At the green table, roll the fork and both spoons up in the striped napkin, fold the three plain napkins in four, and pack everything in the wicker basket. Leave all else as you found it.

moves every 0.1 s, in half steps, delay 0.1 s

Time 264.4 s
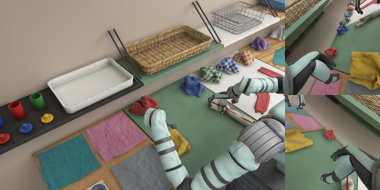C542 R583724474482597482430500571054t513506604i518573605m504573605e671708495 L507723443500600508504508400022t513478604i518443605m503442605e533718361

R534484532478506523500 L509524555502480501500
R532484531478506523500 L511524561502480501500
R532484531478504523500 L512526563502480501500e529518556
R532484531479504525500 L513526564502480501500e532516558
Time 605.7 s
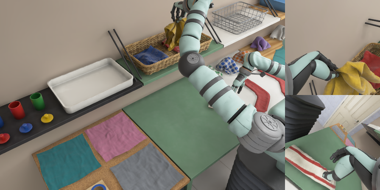C542 R616730505500600500418500442040t512513604i518566605m503566605e699704495 L532626519480594528554534423000t511471605i518461605m502459606e536626424

hold
hold
hold
hold
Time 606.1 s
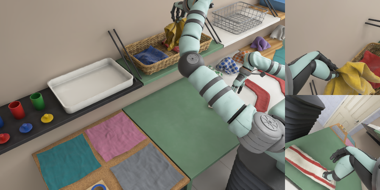C542 R616729505500600500418500442040t512513604i518566605m503566605e699704495 L532626518480594528554535423000t511471605i518461605m502459606e535626424

hold
L500500496
L499504497
L499508497
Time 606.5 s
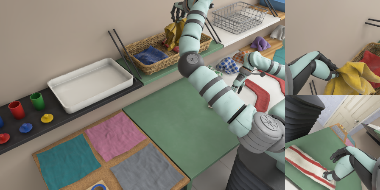C542 R616729505500600500418500442040t512513604i518566605m503566605e699704495 L532626519480594528554535423000t511471605i518461605m502459606e535627424

L500508496
L499508495
L498508496
L499508497
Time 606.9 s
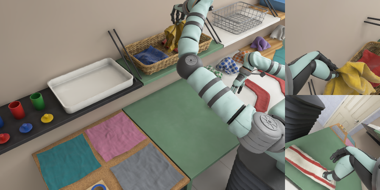C542 R616730505500600500418500442040t512513604i518566605m503566605e699704495 L532629519480594528554535423000t511471605i518461605m502459606e534628423

L500508496
L500508496
L499508497
L499508497
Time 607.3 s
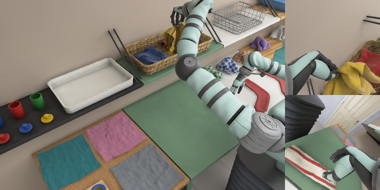C542 R616729505500600500418500442040t512513604i518566605m503566605e699704495 L532631519480594528554535423000t511471605i518461605m502459606e533629423

L500508496
L500506496
L499508497
L499508497
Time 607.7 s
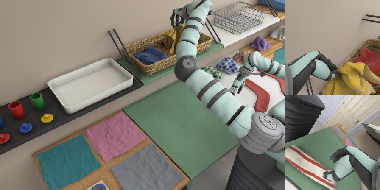C542 R616729505500600500418500442040t512513604i518566605m503566605e699704495 L532634519480594528554535423000t511471605i518461605m502459606e532631423

L499508497
L499508497
L500508496
L500508496
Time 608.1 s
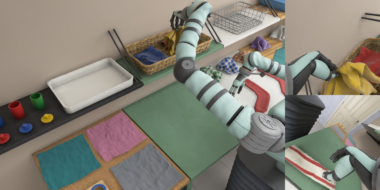C542 R616730505500600500418500442040t512513604i518566605m503566605e699704495 L532636519480594528554535423000t511471605i518461605m502459606e531632423

L499508497
L499508497
L499508497
L499508497
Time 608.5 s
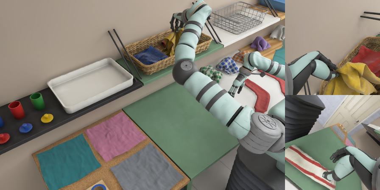C542 R616730505500600500418500442040t512513604i518566605m503566605e699704495 L531639519480594528554535423000t511471605i518461605m502459606e531634423

L499508497
L497506498
L496506500
L497506501502500501500
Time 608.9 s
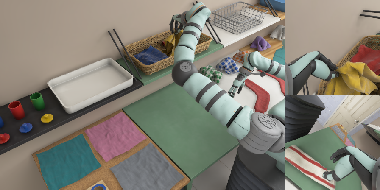C542 R616729505500600500418500442040t512513604i518566605m503566605e699704495 L531641520480594528554535423000t511471605i518461605m502459606e530635423

L496506502
L496504502
L495504504502500501500
L494504503
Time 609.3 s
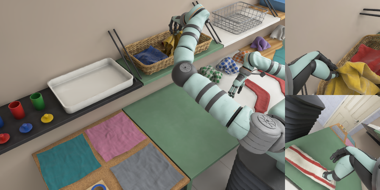C542 R616729505500600500418500442040t512513604i518566605m503566605e699704495 L530643521479593529554536424000t511471605i518461605m502459606e530636423

L494502503
L495502504502500501500
L495502504
L494502503502500501500
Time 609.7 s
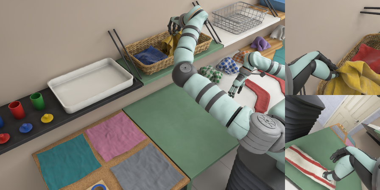C542 R616729505500600500418500442040t512513604i518566605m503566605e699704495 L529644523479593529554536424000t511471605i518461605m502459606e531637424

L496504502
L496504502502500501500
L494504503
L495504504
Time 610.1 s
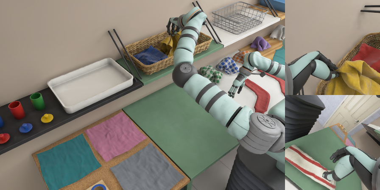C542 R616729505500600500418500442040t512513604i518566605m503566605e699704495 L528645524478593530553537424000t511471605i518461605m502459606e531638425

L495504504502500501500
L495504501
L495504501
L496504502502500501500
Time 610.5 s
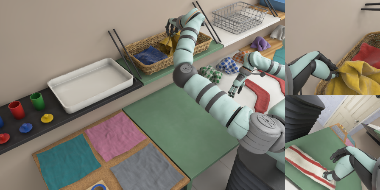C542 R616730505500600500418500442040t512513604i518566605m503566605e699704495 L526647526478592531553538424000t511471605i518461605m502459606e532639425

L495504504
L494504503502500501500
L495504501
L496504502502500501500
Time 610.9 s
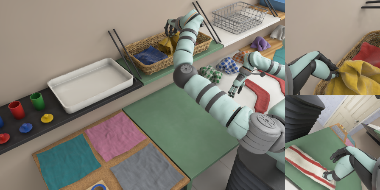C542 R616730505500600500418500442040t512513604i518566605m503566605e699704495 L525649528477592532553539425000t511471605i518461605m502459606e532640426

L496504502
L495504504
L495504504502500501500
L496504502
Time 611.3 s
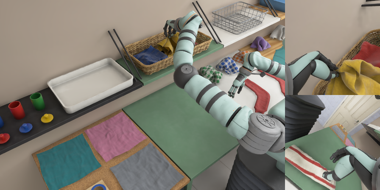C542 R616730505500600500418500442040t512513604i518566605m503566605e699704495 L524650530476592532553540425000t511471605i518461605m502459606e533641427

L495504501
L495504501502500501500
L495506501
L496506502502500501500
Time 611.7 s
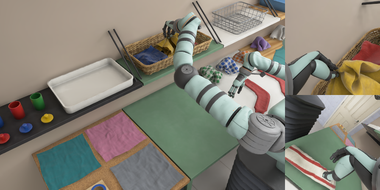C542 R616729505500600500418500442040t512513604i518566605m503566605e699704495 L523652531476591533552541425000t511471605i518461605m502459606e533642427

L496504502
L496504502
L496506502502500501500
L495506501
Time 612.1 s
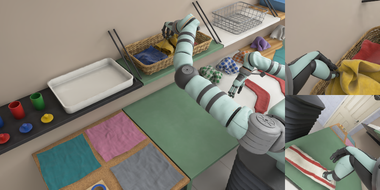C542 R616730505500600500418500442040t512513604i518566605m503566605e699704495 L522654532475591534552542426000t511471605i518461605m502459606e534643428

L495504501502500501500
L496504502
L496504502502500501500
L496504500
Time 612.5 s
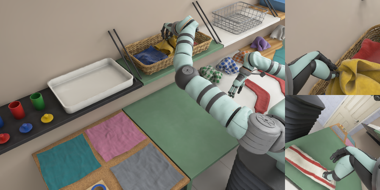C542 R616729505500600500418500442040t512513604i518566605m503566605e699704495 L521656534475590534552543426000t511471605i518461605m502459606e534644429

L496506500502500501500
L496506502
L496506502502500501500
L497506501
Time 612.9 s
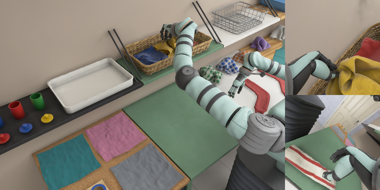C542 R616729505500600500418500442040t512513604i518566605m503566605e699704495 L520657535474590535552544426000t511471605i518461605m502459606e535645429

L497506501502500501500
L496506502
L495506501503500499500
L496506500
